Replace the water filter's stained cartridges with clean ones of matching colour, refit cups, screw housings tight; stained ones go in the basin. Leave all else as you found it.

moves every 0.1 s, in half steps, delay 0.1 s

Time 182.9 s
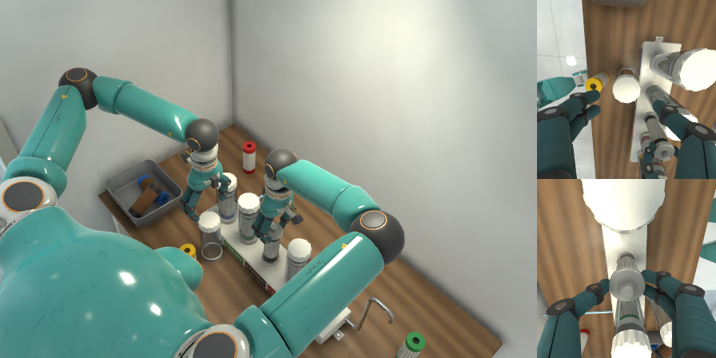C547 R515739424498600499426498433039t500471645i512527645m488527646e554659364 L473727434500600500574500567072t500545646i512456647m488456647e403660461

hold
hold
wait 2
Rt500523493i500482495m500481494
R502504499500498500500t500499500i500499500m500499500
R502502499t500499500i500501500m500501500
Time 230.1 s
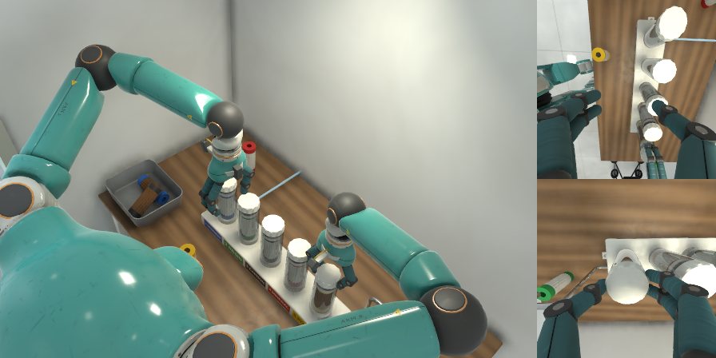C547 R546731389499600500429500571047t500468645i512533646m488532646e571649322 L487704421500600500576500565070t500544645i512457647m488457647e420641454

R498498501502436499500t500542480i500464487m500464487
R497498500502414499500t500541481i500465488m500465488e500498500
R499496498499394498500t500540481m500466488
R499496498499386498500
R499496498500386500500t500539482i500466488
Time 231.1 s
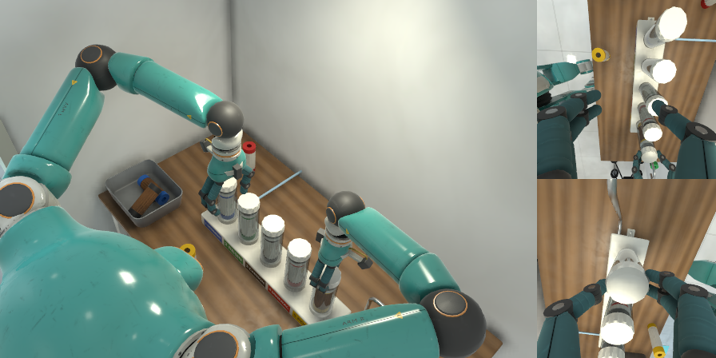C547 R546731389500600500452500412047t500468645i512532646m488532646e571651322 L487704421500600500576500565070t500544645i512457647m488457647e420641454

R502496496500386497500
R502496496500384497500t500539483i500469490m500469490
R503496498502384499500
R505496496502386499500t500538484m500470490e501498494
R505496496502386499500
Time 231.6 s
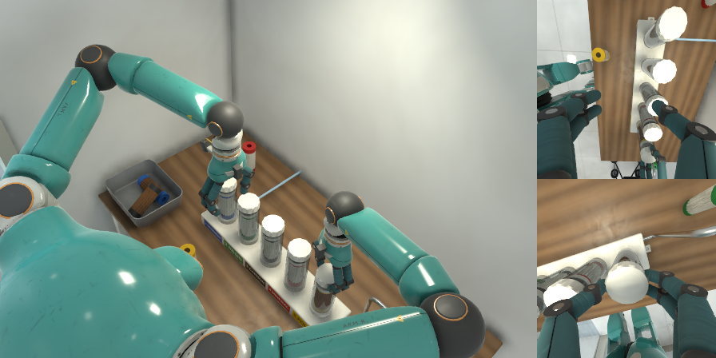C547 R545731389500600500555500417047t500468645i512532646m488531646e572653322 L487704421500600500576500565070t500544645i512457647m488457647e420641454

R503494498502386499500
R504494499502386499500
R504494499502384499500e501500494
R504494499500386500500
R504494499500386500500
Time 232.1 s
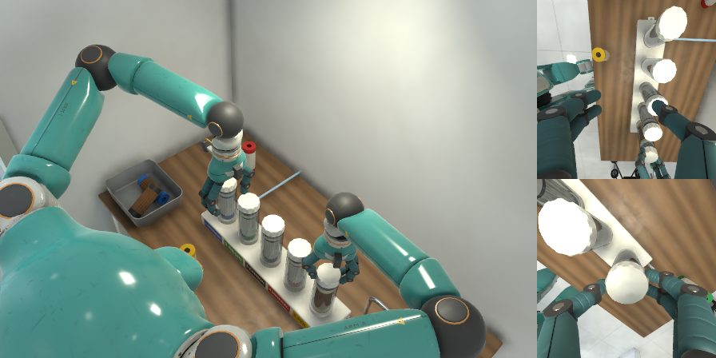C547 R545731388500600500600500510047t500468645i512532646m488531646e572653321 L487704421500600500576500565070t500544645i512457647m488457647e420641454

R504494499502384499500e501500494
R503494500502386499500
R503494500500386500500
R503494500500384500500e499500498
R502494499502388499500
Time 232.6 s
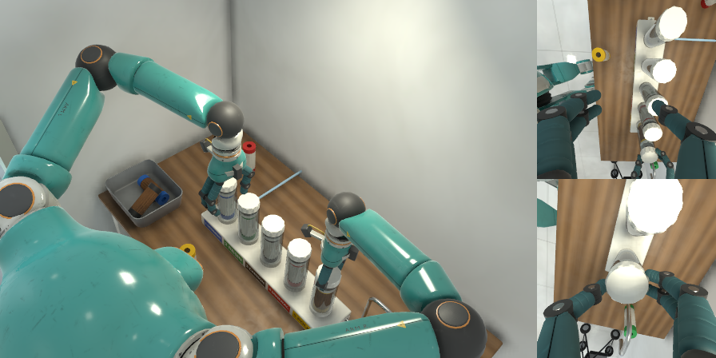C547 R546731388500600500538500593047t500468645i512532646m488531646e572655321 L487704421500600500576500565070t500544645i512457647m488457647e420641454

R502494499502406499500
R500494500499426498500
R500494500499458498500
R500494500500486500500
hold
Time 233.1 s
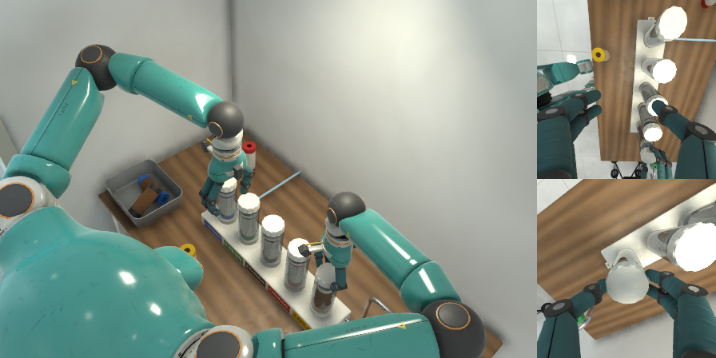C547 R546730388500600500473500596047t500468645i512532646m488532646e572655321 L487704421500600500576500565070t500544645i512457647m488457647e420641454

hold
R499496498500502500500t500529490i500476493m500476493
R499498498500504500500t500510498i500492499m500492499
R499498498500508500500t500499500i500501500m500501500
R499500498500516500500t500498500i500502500m500502500
R499502498500538500500t500497500i500503500m500503500
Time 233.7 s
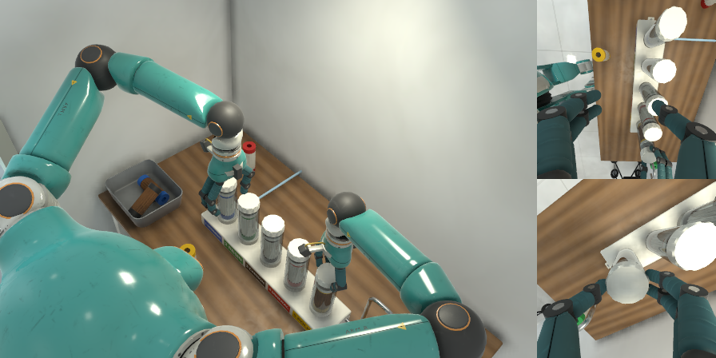C547 R546730388500600500476500597049t500467645i512533647m488533647e572655320 L487704421500600500576500565070t500544645i512457647m488457647e420641454

R499502498498564501500t500496500i500504500m500503500e500492503
R500500500498588501500t500492500i500507500m500507500
R500500500500606500500
R500498500500614500500i500504500m500504500
R500500500501616502500i500501500e497492500
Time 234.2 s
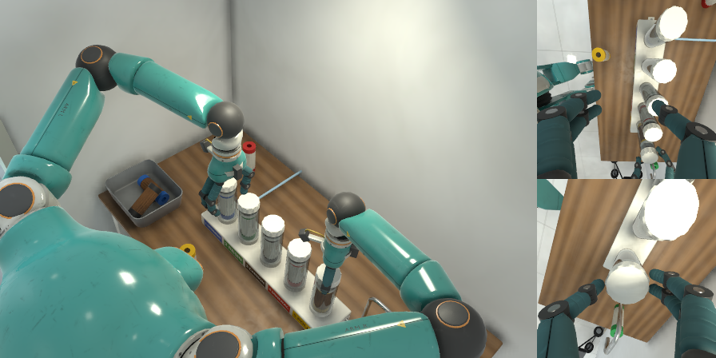C547 R546730388500600500541500591063t500459645i512540647m488540647e572655321 L487704421500600500576500565070t500544645i512457647m488457647e420641454

R500500500501614502500
R500498500500616500500
R500502500498616501500
R500500500498616501500t500500501e500494503
R500500500500614500500
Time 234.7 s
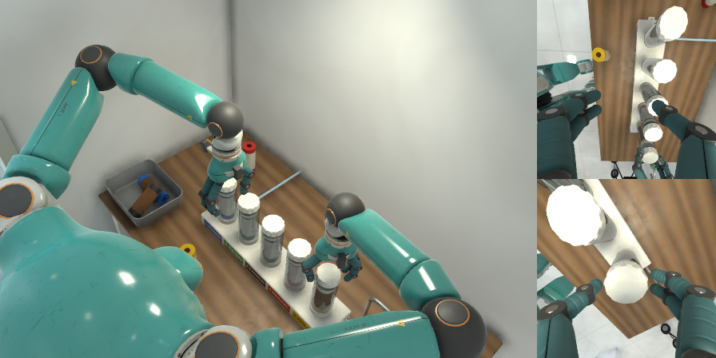C547 R546731388500600500600500506066t500458645i512541647m488541647e572654321 L487704421500600500576500565070t500544645i512457647m488457647e420641454

R500498500500614500500
R500498500500616500500e498492501
R500500500500616500500
R498500501501616502500
R498500501501616502500
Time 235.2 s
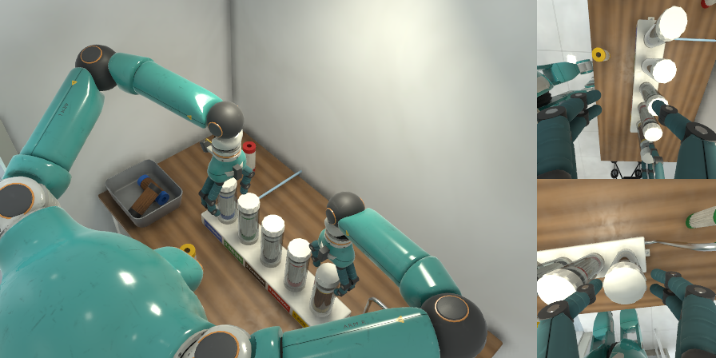C547 R546730388501600500551500414066t500458646i512541647m488541647e572652321 L487704421500600500576500565070t500544645i512457647m488457647e420641454

R500500500500614500500e497492502
R500500500498614501500
R500500500498616501500
R500502500498616501500
R501498502500614500500e498490501
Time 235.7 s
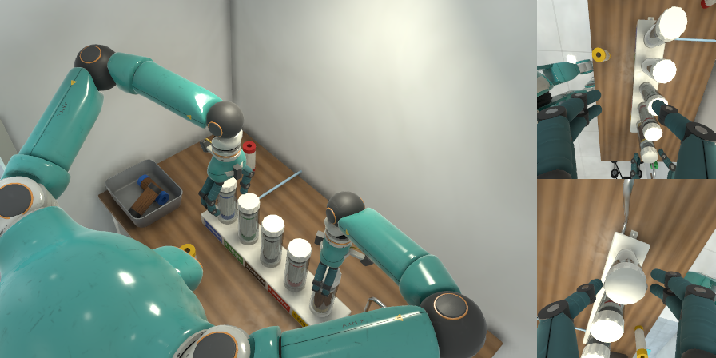C547 R545731388500600500447500415066t500458646i512541647m488541647e571651322 L487704421500600500576500565070t500544645i512457647m488457647e420641454

R501498502500616500500
R500500500500616500500
R500500500500616500500
R500500500501616502500e498490501
R500500500501612502500
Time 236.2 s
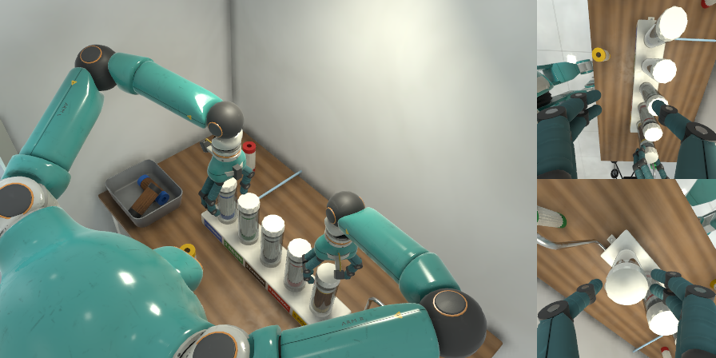C547 R546731388500600500400500508066t500458646i512541647m488541647e571650322 L487704421500600500576500565070t500544645i512457647m488457647e420641454

R500500500498596501500
R500498500500572500500
R500500500500540500500
R500500500500514500500
hold
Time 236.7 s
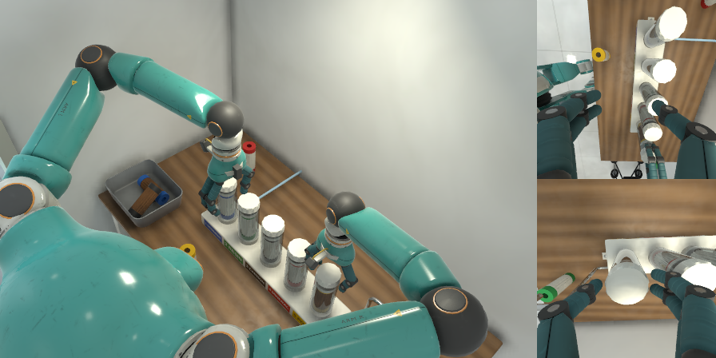C547 R546730388500600500434500575066t500458646i512541647m488541647e571649322 L487704421500600500576500565070t500544645i512457647m488457647e420641454

hold
Rt500504500i500496500m500496500
R500500500500498500500t500512500i500488500m500488500
R501500502500496500500i500488500
R501500502500494500500t500504499i500497499m500497499
R500500500500488500500t500519495i500487497m500486497
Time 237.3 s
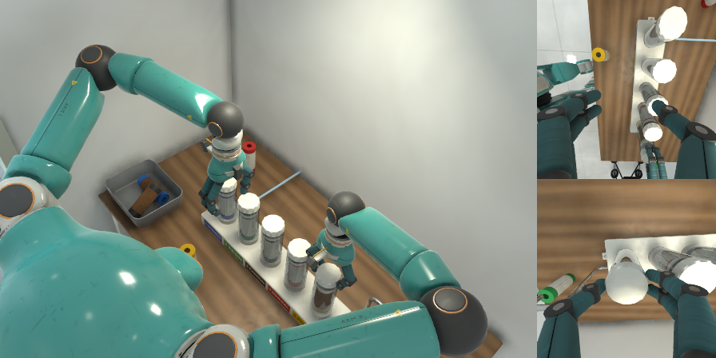C547 R546730389500600500433500574051t500465646i512533647m488533647e571649322 L487704421500600500576500565070t500544645i512457647m488457647e420641454

R500500500500478500500t500536486i500474492m500474492
R500498500500458500500t500545478i500465488m500465487
R500498500500436500500t500543479e498498501
R500498500502414499500t500543479i500465488m500464487
R498496501502396499500t500541480i500466488m500465487
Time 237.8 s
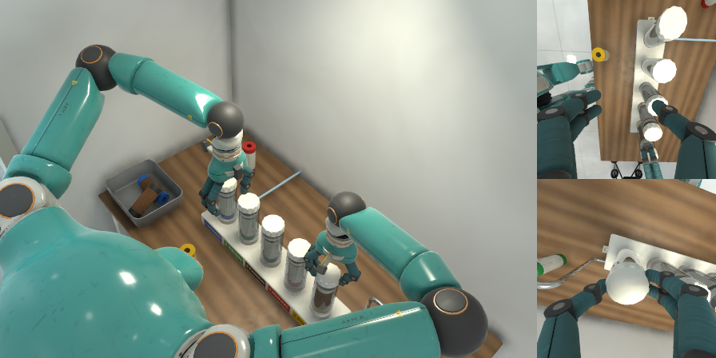C547 R546731389500600500409500542047t500468645i512532646m488532646e571649322 L487704421500600500576500565070t500544645i512457647m488457647e420641454

R500496500499386498500t500540481m500466488
R500496500499384498500t500540482i500467489e500498500
R499496498500386497500m500467489
R499496498502386499500t500539482i500468489
R500496497502384499500
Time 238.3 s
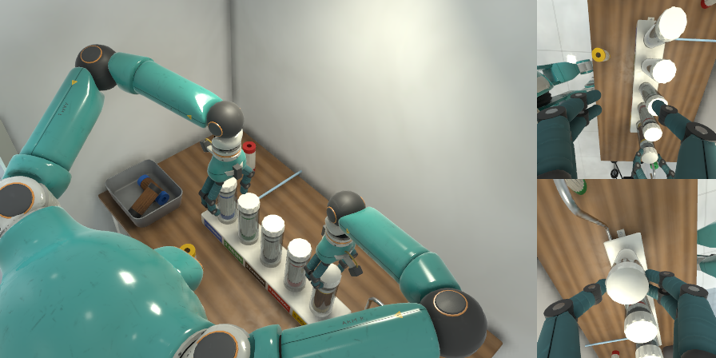C547 R546730389500600500419500441047t500468645i512532646m488532646e571650322 L487704421500600500576500565070t500544645i512457647m488457647e420641454

R500496497502384499500e500500497
R500496497500386497500
R500496497500386497500
R503496498502386499500
R503496498502384499500e501500492
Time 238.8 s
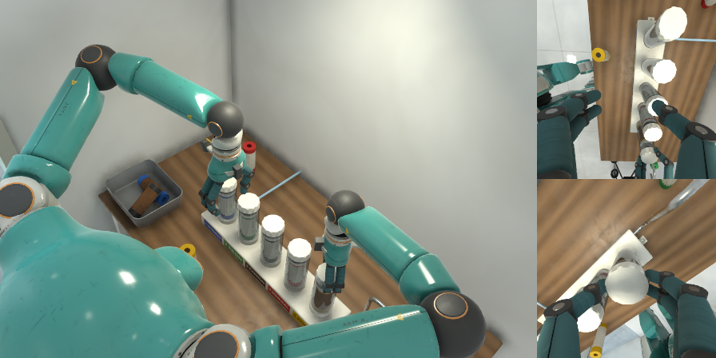C547 R545730389500600499515499401047t500468645i512532646m488532646e572652322 L487704421500600500576500565070t500544645i512457647m488457647e420641454

R503494498502384499500t500539483i500469490m500468489
R503494498502386499500
R503494498503386500500e501500492
R503494498503386500500
R504494499502386499500
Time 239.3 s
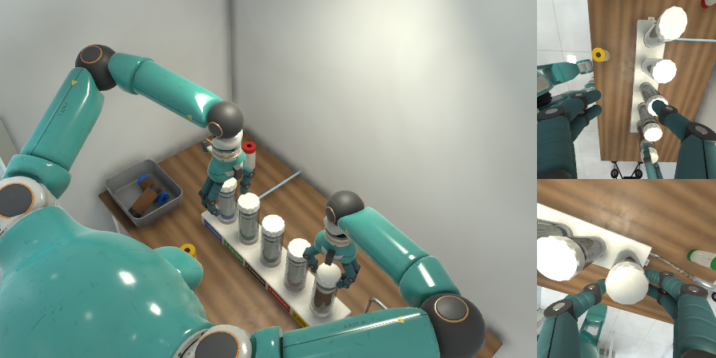C547 R545730389500600500594500467047t500468645i512532646m488532646e572653322 L487704421500600500576500565070t500544645i512457647m488457647e420641454

R504494499502386499500
R504494499500386500500e501498494
R504494499500384500500
R504494499500386500500
R504494499500386500500
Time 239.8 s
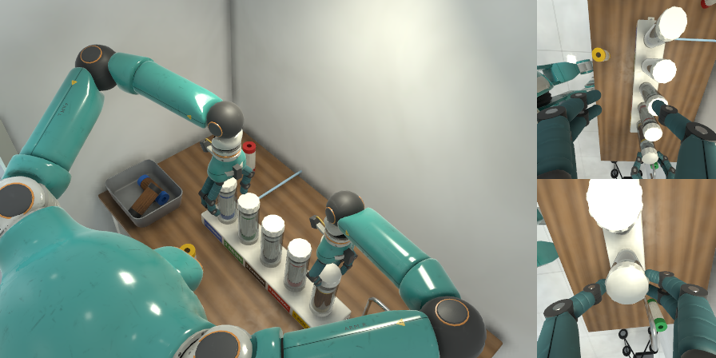C547 R545730388500600500573500568047t500468645i512532646m488532646e572654321 L487704421500600500576500565070t500544645i512457647m488457647e420641454

R503494500500386500500e500496497
R503494500500388500500
R503492500500404500500
R503492500500428500500
R502494499500460500500
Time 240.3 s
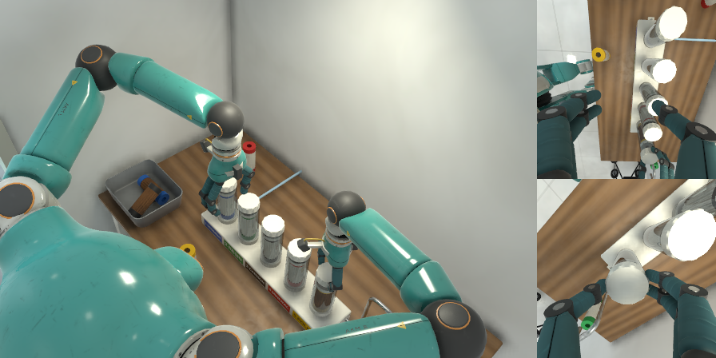C547 R546730388500600500484500599047t500468645i512532646m488532646e572655321 L487704421500600500576500565070t500544645i512457647m488457647e420641454

R502494499500486500500
hold
hold
R500496500499504498500t500530489i500476493m500476493
R500496500499506498500t500510498i500492499m500491499
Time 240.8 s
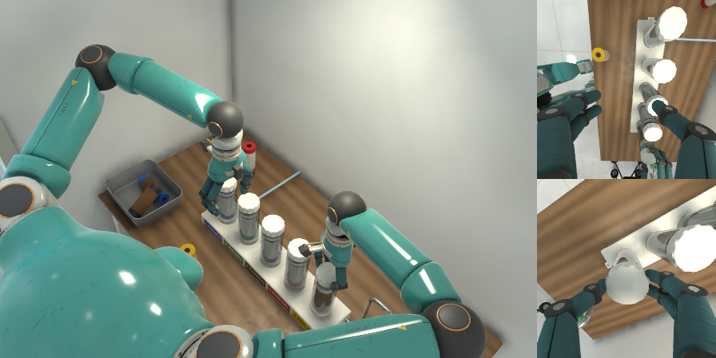C547 R546730388500600500472500596047t500468645i512532646m488532646e572656320 L487704421500600500576500565070t500544645i512457647m488457647e420641454

R500498500500508500500t500499500i500501500m500501500
R500500500500516500500t500498500i500502500m500502500
R499502498500538500500t500497500i500503500m500503500
R499502498498562501500t500497500i500504500m500504500e498494501
R500500500498584501500t500493500i500507500m500507500
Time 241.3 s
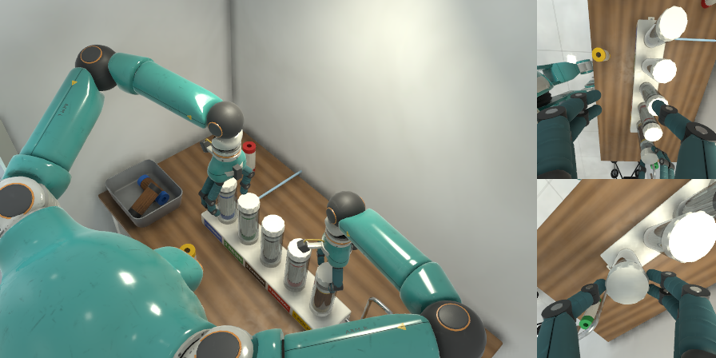C547 R546730388500600500494500600054t500464645i512535646m488535647e572656320 L487704421500600500576500565070t500544645i512457647m488457647e420641454

R500500500500598500500
R499502498500604500500i500504500m500504500
R500500500500604500500e498492501
R500500500500606500500
R500498500501606502500
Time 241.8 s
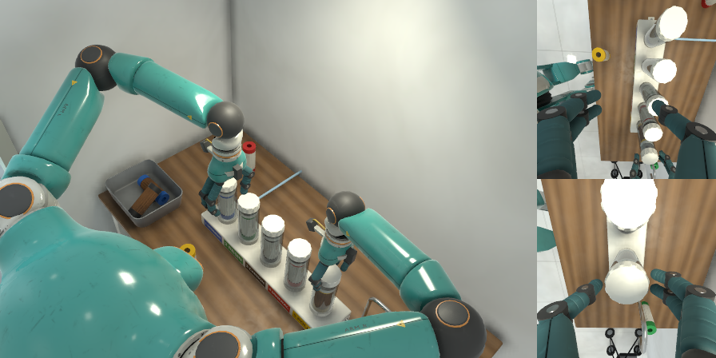C547 R546730388500600500577500564066t500458645i512541647m488541647e572654321 L487704421500600500576500565070t500544645i512457647m488457647e420641454

R500500500501604502500
R500500500500602500500e500492503
R500500500498586501500
R500498500500566500500
R501496502500538500500
